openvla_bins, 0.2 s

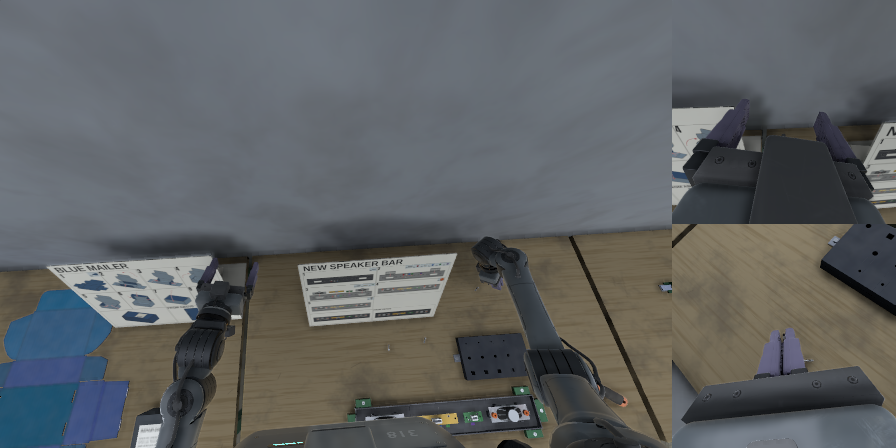R 575 215 861, 53 64 56, -58 75 -30, 8. L -266 113 638, 0 -65 76, 99 13 11, 94. Base. Head -4 68. Camera 945, 0 -38 -93

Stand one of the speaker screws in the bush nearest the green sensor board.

123 144 111 140 99 104 1 128 128 128 128 128 128 255 128 128 128 128 128
